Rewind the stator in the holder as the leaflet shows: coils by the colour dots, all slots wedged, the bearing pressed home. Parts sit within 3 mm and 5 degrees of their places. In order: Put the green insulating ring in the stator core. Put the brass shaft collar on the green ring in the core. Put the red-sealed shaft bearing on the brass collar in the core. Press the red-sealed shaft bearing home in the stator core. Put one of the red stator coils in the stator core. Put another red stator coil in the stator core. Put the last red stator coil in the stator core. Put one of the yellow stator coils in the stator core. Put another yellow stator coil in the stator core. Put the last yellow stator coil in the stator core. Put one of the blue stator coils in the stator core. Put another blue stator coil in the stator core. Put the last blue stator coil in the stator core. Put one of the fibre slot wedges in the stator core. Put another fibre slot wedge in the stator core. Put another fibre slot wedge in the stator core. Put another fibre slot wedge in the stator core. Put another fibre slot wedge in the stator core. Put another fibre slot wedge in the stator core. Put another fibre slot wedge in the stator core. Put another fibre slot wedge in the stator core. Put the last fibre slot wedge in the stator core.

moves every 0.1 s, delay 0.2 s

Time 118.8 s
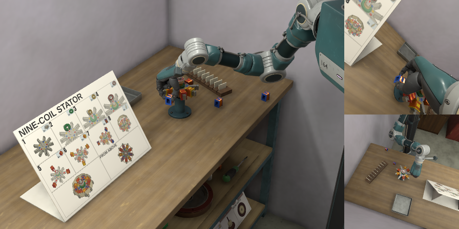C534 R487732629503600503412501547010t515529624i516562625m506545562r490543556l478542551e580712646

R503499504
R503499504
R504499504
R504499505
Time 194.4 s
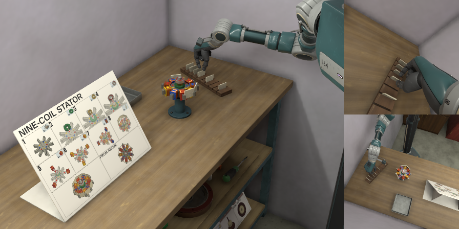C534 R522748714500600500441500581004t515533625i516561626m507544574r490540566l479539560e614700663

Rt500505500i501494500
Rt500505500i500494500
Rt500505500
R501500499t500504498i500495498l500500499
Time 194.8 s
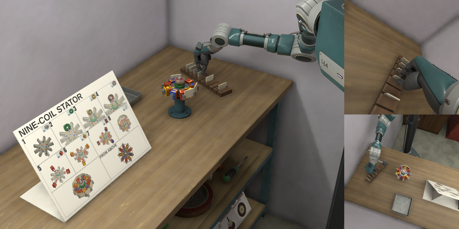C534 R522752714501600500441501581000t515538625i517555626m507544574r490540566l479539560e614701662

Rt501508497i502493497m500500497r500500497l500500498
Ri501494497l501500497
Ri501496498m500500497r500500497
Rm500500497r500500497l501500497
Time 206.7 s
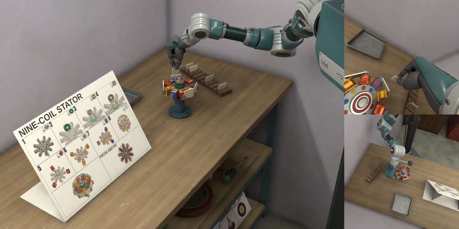C534 R493725674498600503430496571000t515539625i517552626m506544565r490542558l478541553e592698665

R491502480500499501500
R498503491
R501501496
hold
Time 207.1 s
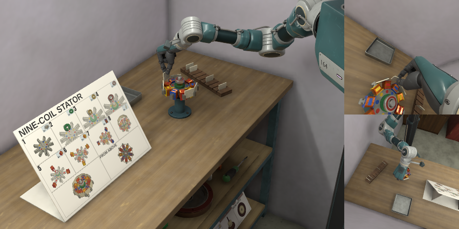C534 R485723661497600503428496569000t515539625i517552626m506544565r490542558l478541553e583698664

hold
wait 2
R502499500t502508497m500501499r500501500l500500499
hold
hold
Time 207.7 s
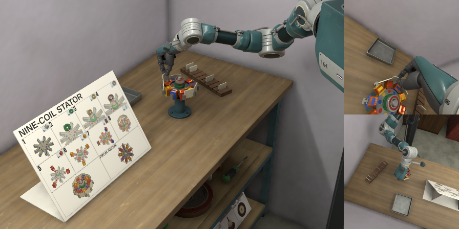C534 R485723660497600503428496569000t515539625i517552626m506544565r490542558l478541553e583698663

hold
R502500499501500501500
R503500498502502502500
R503501498503503502500
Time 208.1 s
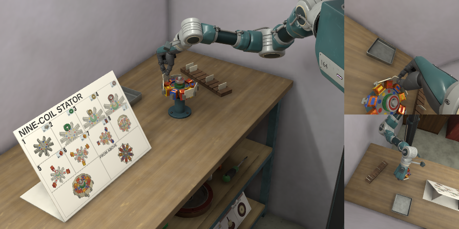C534 R485723660497600503428496569000t516539624i517552626m506545564r490542558l478541552e583698663

R502501498
R502501499
R502501500
R501502500
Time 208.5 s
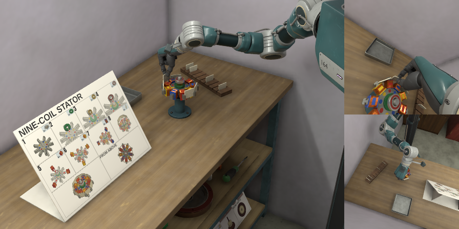C534 R486724660495600506429492570000t516539624i517552626m506545564r490542558l478541552e583699663

R501503499
R501503499
R502504499
R502505499
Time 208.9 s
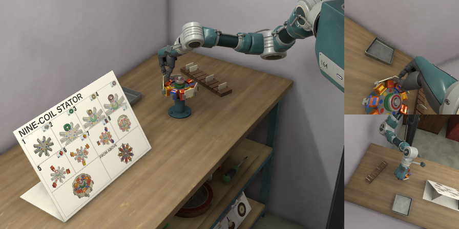C534 R486725660495600506429492570000t516539624i517552626m506545564r490542558l478541552e584699663

R501505499
R501504499
R501503499
R501503499
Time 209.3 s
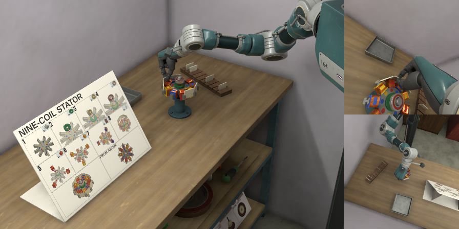C534 R486727660495600506429492570000t516539624i517552626m506545564r490542558l478541552e584700662

R501502499
hold
hold
Rt501504499i500496499
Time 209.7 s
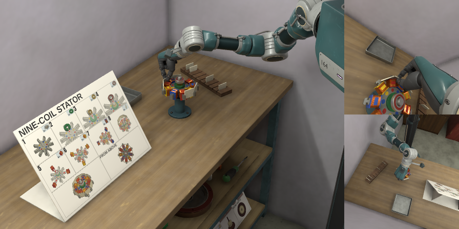C534 R486728660495600506429492570000t515540624i517553626m506545564r490542558l478541552e585700662

Rt500499500i500499500
R502499500i500501500
R502498500t500498500i500501500
R502496499t500498500i500502500
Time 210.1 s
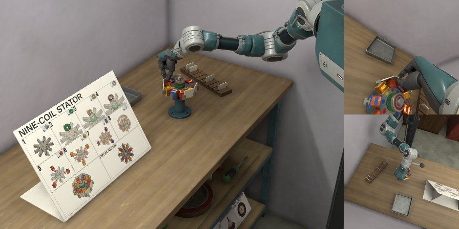C534 R486728660495600506429492570000t515539624i517554626m506545564r490542558l478541552e585700662

R501493499t500497500i500504500
R501488499t500494500i499510499m500499504r500499503l501499502
R502485501t500496500i498512498m500499507r500498504l501499504
R506487509500501500500t500498500i498507498m500499507r500499503l500499503
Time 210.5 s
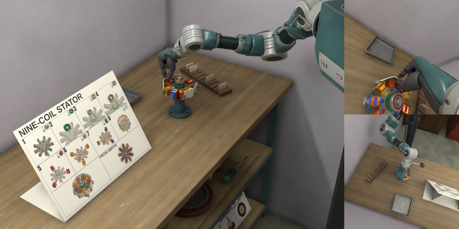C534 R486727660495600506429492570000t515536624i517553626m506545564r490542558l478541552e584700662

R510492521i499502500m500499504r500500502
R516495535499502499500i500498501m500500502r500500502l500500502
R520497546498503499500m500500502e524492511
R522498551499503499500m500500502r500500502
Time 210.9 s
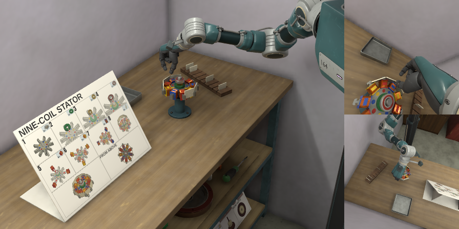C534 R488723665495600506430493571005t515533624i515562625m506543572r490541562l478540555e586698664

R523499551499503499500r500500502l501500502
R523502551499504499500r500500502
R523505551499504499500
R522512550499503499500r500499501l500500501
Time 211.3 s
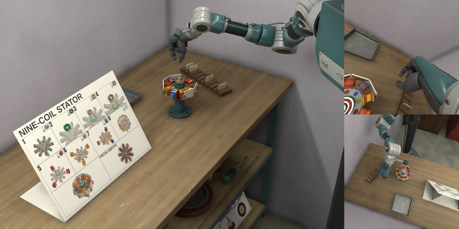C534 R498722687497600503433496574004t515533624i516561625m506543574r490541564l479539558e596696667

R521518548499503499500r500499501
R520525545500504499500e509498501
R518530542500504499500e506498501
R517533538499503499500
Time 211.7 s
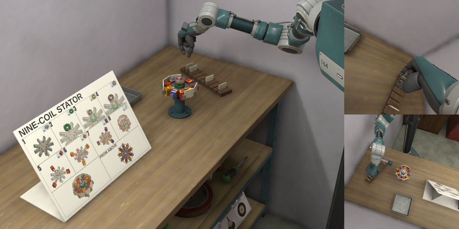C534 R507728707499600501437499578004t515533624i516561625m506543574r490540566l478539559e602696668

R515532533499503499500
R511528523
R506522512
R503513504
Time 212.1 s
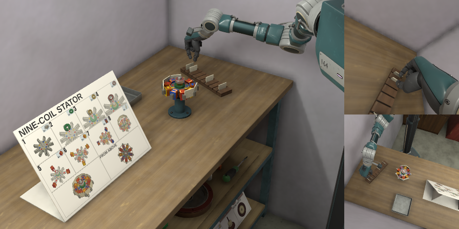C534 R514742723501600499440501580004t515533624i516561625m506543574r490540566l478539559e604695668

hold
hold
R500499499500501500500
hold
hold
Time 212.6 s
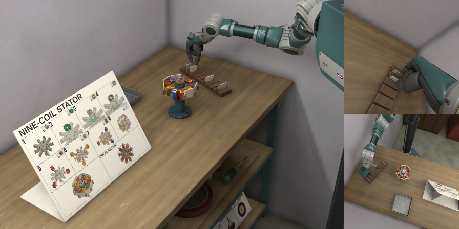C534 R515747725501600500441501580004t515533624i516561625m506543574r490540566l478539559e603696667

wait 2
R500499498
R499498498
hold
R500499499
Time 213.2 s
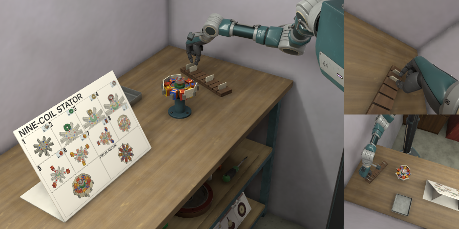C534 R514747725501600499441501581004t515533624i516561625m506543574r490540566l478539559e603696667

hold
hold
R501506499
R501512499500499500500t500503500i500497500
R501514499t500505500i500495500
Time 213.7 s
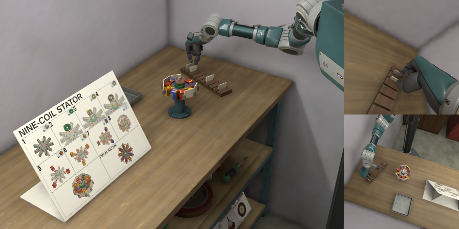C534 R514747725501600499441501581004t515533624i516561625m506543574r490540566l478539559e603696667

R501510499i500495500
R501505499t500504500i501495500
Rt500504500i501495500
Rt500504500i501495500
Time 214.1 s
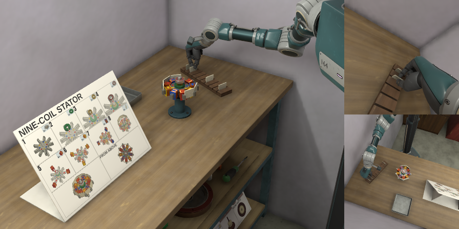C534 R514752725501600499440501580000t515537624i516556626m506543574r490540566l478539559e602698666

Rt500501499i500497499
Rt501505498i501493497m500500499r500500499l501500499
Rt501508497i501494497m500500497r500500497l501500497
Rt501510497i501496498
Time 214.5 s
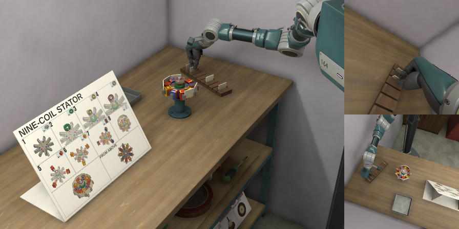C534 R514752725501600499440501580000t515537625i517552626m506543574r490540566l478539559e602698666

R501500498t501509497m500500497r500500497
Rm500500497r500500497l500500498
hold
R500495498m500500497r500500497l500500498
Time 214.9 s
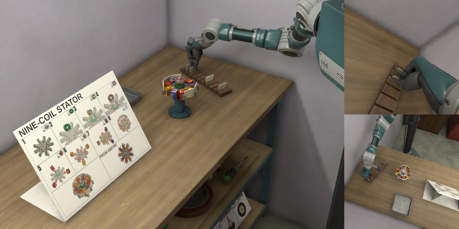C534 R514752725501600499441501580000t515537624i517551625m506543570r490540562l479540556e602698666

R500486498500499500500
R497476493501495501500m500500497r500501498l500501498
R493471486501489501500
R489470479501484500500
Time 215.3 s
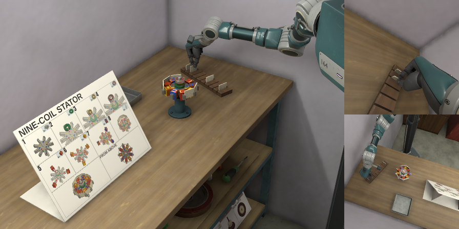C534 R514749724501600499440501580000t515537624i517550625m506543567r490540559l479540554e603697666

R485469475500482500500m500501499r500501499l500501499
R484470472500481501500
R484471470500481501500e499487509
R486472468500481501500i500497499r499501499e499487509
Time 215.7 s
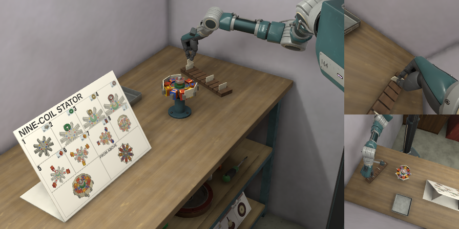C534 R509736716500600501423500564000t515537624i517550625m506544565r490541558l478541552e605693669

R488474466500481501500
R493478463500481501500
R498482460500482501500
R503487458500482501500
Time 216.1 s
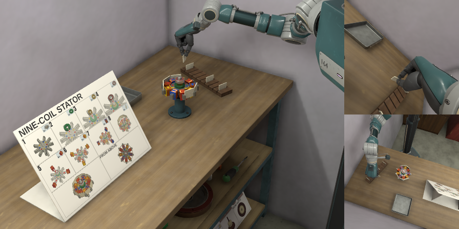C534 R503725703499600501409498541000t515538624i517551625m506544564r490542557l478541552e606689672

R508492457500481501500
R511495458499481501500
R513498458499481501500
R514500458499481501500
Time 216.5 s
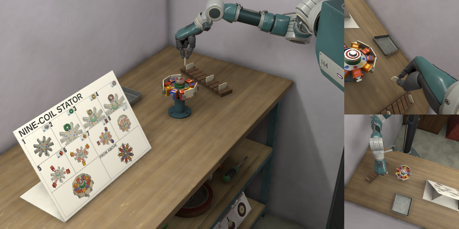C534 R504721686497600501401497515000t515538624i517551625m506544564r489542557l478541552e609689672

R514500458500481501500e513499499
R514500459500482501500
R513501461499483500500
R510504469499487500500
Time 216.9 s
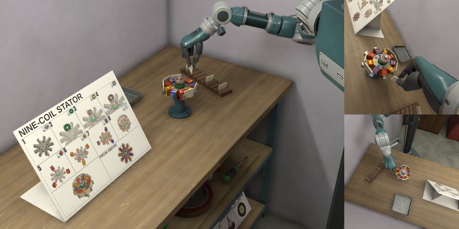C534 R509720668495600500401495488000t515538624i517551625m506544564r489542557l478541552e615689671

R506508479499492500500
R503508488499496500500
R501504495
hold
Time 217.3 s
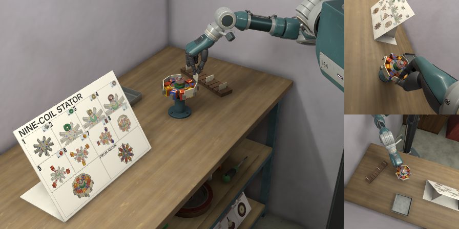C534 R513723657495600499404495472000t515538624i517551625m506544564r489542557l478541552e618689670

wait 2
R499500499
R498501499500500498500
R497502499
hold
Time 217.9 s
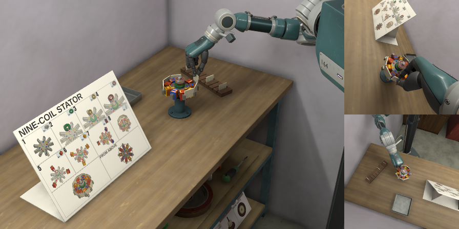C534 R513723657495600498404495471000t515538624i517551625m506544564r489542557l478541552e618690670

R499501498
R500501498t503508498
R500502499
R501503499
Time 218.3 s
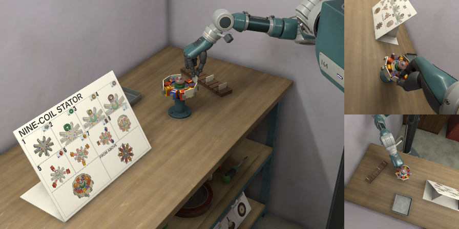C534 R512724657497600498404497471000t515538624i517551625m506544564r489542557l478541552e616689670

R501504499
R500505499
R500506499
R500506499
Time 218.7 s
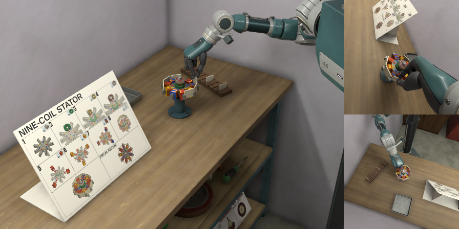C534 R512726656497600498404497471000t515538624i517551625m506544564r489542557l478541552e617690670

R500504499
R500503499
R501503499
R501502499
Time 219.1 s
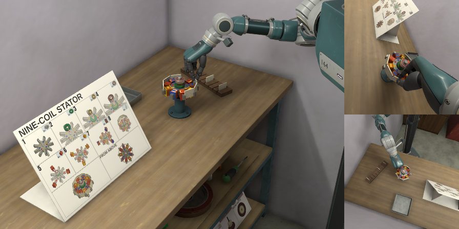C534 R512728657497600498404497471000t516538624i517551626m506544564r489542557l478541552e617690670

R500501499
hold
hold
hold
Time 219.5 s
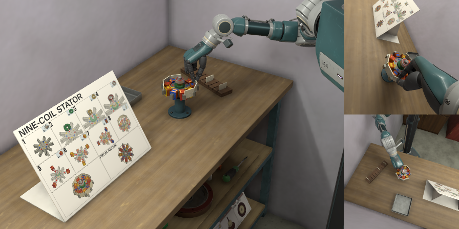C534 R512729657497600498404497471000t516538624i517551626m506544564r489542557l478541552e617691669

hold
hold
R501501499
hold
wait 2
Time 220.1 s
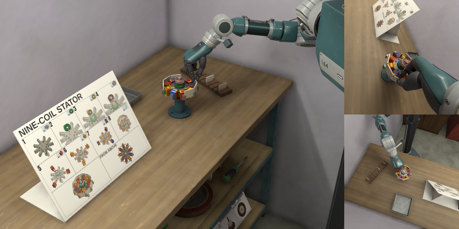C534 R512729657497600498404497471000t516538624i517551626m506544564r489542557l478541552e617691669

R500500499t501504499i500498500
Rt500499500i500501500
R500499499
R500498499t500498500i500501500
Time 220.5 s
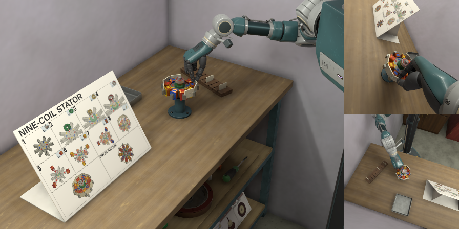C534 R512729657497600498404497471000t515538624i516552626m506544564r489542557l478541552e617691669

R500496499t500498500i499502500
R500493498t500497500i499502500
R501489498t500494500i499508500m500499503r500499502l500500502
R501487500500501500500t500497500i499507500m500498504r500499504l501497503
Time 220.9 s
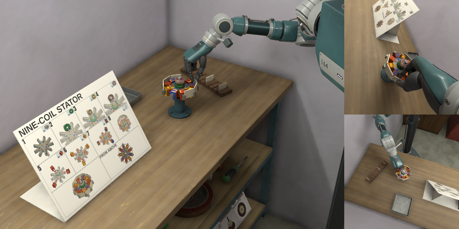C534 R512728657497600498404497471000t515535624i516554626m506544565r489542557l478541552e617691670

R500491508500504500500t500499500m500499507l501498504
R499498517500509500500t500501500i500502500l500500502
R499504527500514499500m500501504r500500502l500500502
R499508535500517499500t500501500m500500502
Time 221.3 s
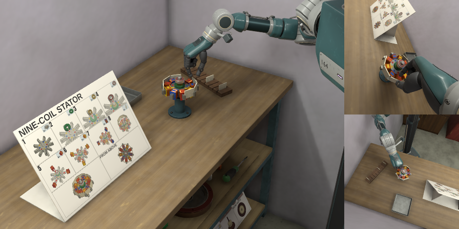C534 R511724659497600498403497475005t515532625i515561626m506543570r490541561l479539556e616690670

R499510539500519500500m500501502r500500502l500500502
R499511539501520500500r500500502l501500502
R500512539501520499500r500500502
R499512539501519499500r500500502
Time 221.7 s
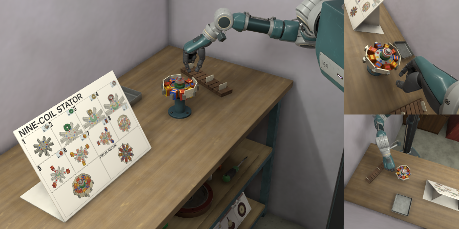C534 R511728674497600498400497500004t515533625i516561626m506543574r490541563l478540557e617692669

R499511540501520499500l500500501
R499511540501520499500
R499511540501520499500
R499511539501519500500
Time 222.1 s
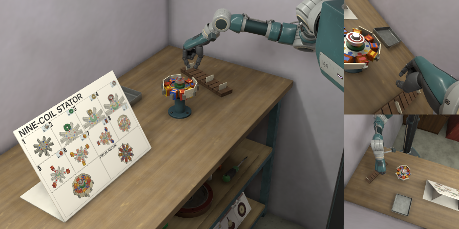C534 R511733691499600499404499528004t515533625i516561626m506544574r490541565l478539559e616694667

R498510539501519500500e485500502
R499510540500520499500
R499509540500520499500
R499510540501520499500
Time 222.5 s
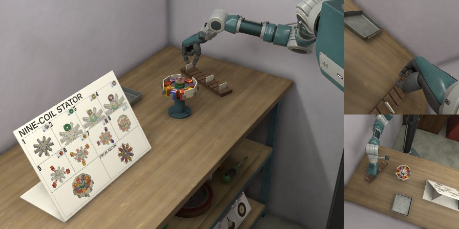C534 R511738708499600500416499554004t515533625i516561626m506544574r490541565l478539559e611696667

R499510538501519499500
R499510535501517499500
R500513525500512500500
R500514514500507500500
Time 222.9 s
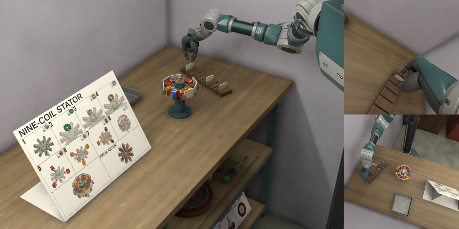C534 R510742723501600499431501573004t515533625i516561626m506544574r490541565l478539559e602695668

R501509505501503500500
hold
R501499499
hold
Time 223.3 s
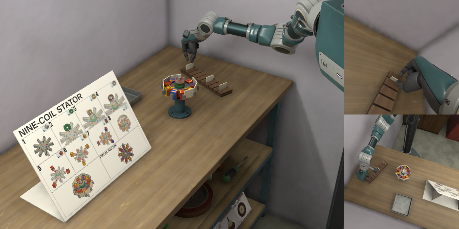C534 R510747730501600499441501581004t515533625i516561626m506544574r490541565l478539559e596695668

R501501499
R501506498
R501511497500499500500t500503500i500497500
R501511497t500505500i501494500
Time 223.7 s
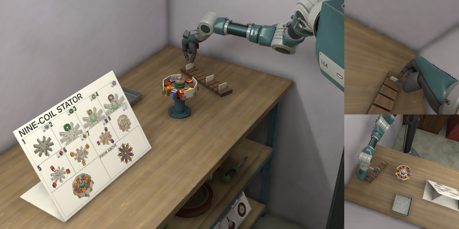C534 R510747730501600500441501581004t515533625i516561626m506544574r490541565l478539559e596695668

R500509498t500505500
Rt500505500i501494500
R501501499t500505500i500494500
Rt500505500
